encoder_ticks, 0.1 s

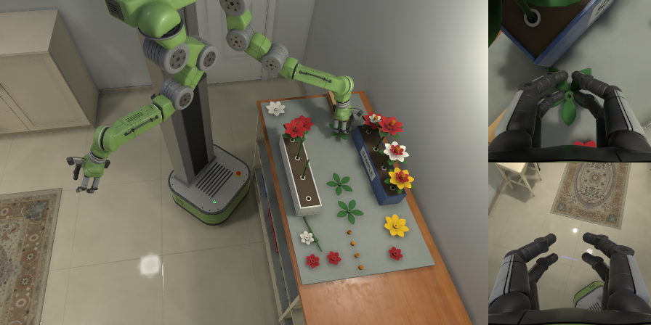R joints 96 -57 96 61 6 -78 138, -27 -632 215, -31 -54 -78, -86 50 0, 40, tips 18 -28 146, 18 28 147, -18 28 147, -18 -28 147. L joints 13 5 49 35 29 -83 98, 633 303 78, 34 0 -94, -4 -100 -1, 4, tips 18 10 145, 18 -10 145, -18 -15 146, -18 14 146. Torso joints 843. Base. Camera 791 -777 1314, -30 44 -85, 81 58 2
3136,1405,3141,2745,2111,1162,3623,40,18,-28,146,18,28,147,-18,28,147,-18,-28,147,2194,2109,2604,2449,2376,1105,3162,4,18,10,145,18,-10,145,-18,-15,146,-18,14,146,843,0,0,2048

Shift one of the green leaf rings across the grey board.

3136,1405,3141,2745,2111,1162,3623,40,18,-28,146,18,28,147,-18,28,147,-18,-28,147,2140,2101,2602,2447,2352,1125,3211,4,18,11,146,18,-10,145,-18,-12,145,-18,10,145,843,0,0,2048
